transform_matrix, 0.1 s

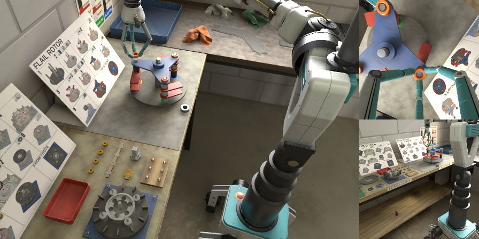R 671 -188 988, 0 0 -100, 99 12 0, 22, tips 0 -16 197, 17 9 199, -14 9 198. Base. Camera 234 673 1624, 18 -66 -73, -95 -31 5
matrix: -0.121 0.993 0.002 0.671 0.993 0.121 0.000 -0.188 0.000 0.002 -1.000 0.988; gripper: 0.022; thumb: 0.000 -0.016 0.197; index: 0.017 0.009 0.199; middle: -0.014 0.009 0.198
base: 0.000 0.000 0.000

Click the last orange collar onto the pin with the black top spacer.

matrix: -0.121 0.993 0.016 0.673 0.993 0.120 0.014 -0.187 0.012 0.017 -1.000 0.981; gripper: 0.021; thumb: 0.000 0.007 0.189; index: -0.019 -0.012 0.182; middle: 0.019 -0.009 0.182
